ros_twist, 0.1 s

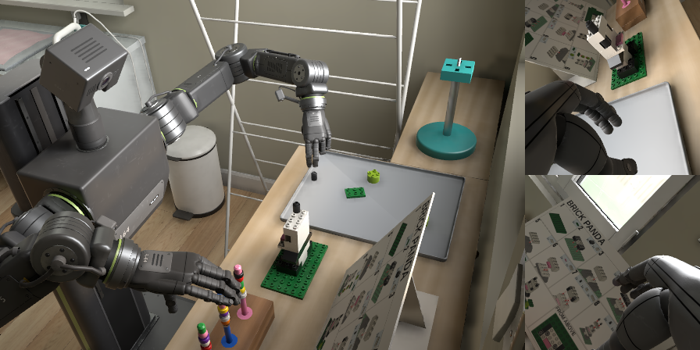R 470 -280 286, 31 14 -94, 85 40 34, 81, tips 13 -10 103, 18 89 104, 3 90 105, -11 90 102, -24 88 86. L 424 304 111, 0 -2 -100, -44 90 -2, 35, tips 13 -15 105, 20 -63 105, 6 -63 106, -8 -34 55, -18 -33 50. Base. Camera 771 -652 854, -36 70 -61, 91 40 -8

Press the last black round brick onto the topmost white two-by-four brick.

right_twist: {linear: {x: 0.000, y: 0.000, z: 0.000}, angular: {x: 0.00, y: 0.00, z: 0.00}}
right_gripper: {position: 0.081}
right_thumb: {thumb_x: 0.000, thumb_y: 0.000, thumb_z: 0.000}
right_index: {index_x: 0.000, index_y: 0.000, index_z: 0.000}
right_middle: {middle_x: 0.000, middle_y: 0.000, middle_z: 0.000}
right_ring: {ring_x: 0.000, ring_y: 0.000, ring_z: 0.000}
right_little: {little_x: 0.000, little_y: 0.000, little_z: 0.000}
left_twist: {linear: {x: -0.019, y: 0.089, z: -0.138}, angular: {x: 0.00, y: 0.00, z: 0.00}}
left_gripper: {position: 0.035}
left_thumb: {thumb_x: 0.000, thumb_y: 0.000, thumb_z: 0.000}
left_index: {index_x: 0.000, index_y: 0.000, index_z: 0.000}
left_middle: {middle_x: 0.000, middle_y: 0.000, middle_z: 0.000}
left_ring: {ring_x: 0.000, ring_y: 0.000, ring_z: 0.000}
left_little: {little_x: 0.000, little_y: 0.000, little_z: 0.000}
cmd_vel: {linear: {x: 0.000, y: 0.000}, angular: {z: 0.00}}
